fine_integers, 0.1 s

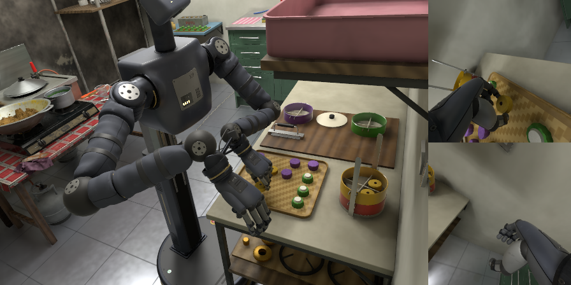R 539 -295 246, 0 0 -100, 100 0 0, 47, tips 15 16 124, 21 78 125, 4 79 125, -12 79 122, -28 81 109. L 388 5 58, 6 23 -97, -97 26 0, 21, tips 15 -22 124, 15 -72 125, 7 -43 69, -10 -40 62, -21 -40 56. Base. Camera 858 -731 833, -56 62 -55, 79 60 -14
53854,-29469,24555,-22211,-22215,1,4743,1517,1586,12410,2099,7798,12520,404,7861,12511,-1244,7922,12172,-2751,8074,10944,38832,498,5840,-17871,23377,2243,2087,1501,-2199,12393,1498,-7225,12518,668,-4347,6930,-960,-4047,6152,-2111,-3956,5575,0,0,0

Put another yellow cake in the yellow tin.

53859,-29479,24536,-22209,-22214,6,4766,1528,1564,12410,2096,7814,12521,408,7861,12488,-1246,7904,12169,-2745,8059,10945,41873,2002,8828,-19115,22464,2396,619,1498,-2536,12333,1496,-6840,12417,667,-4420,6862,-964,-4130,6086,-2085,-4027,5494,-1,1,4
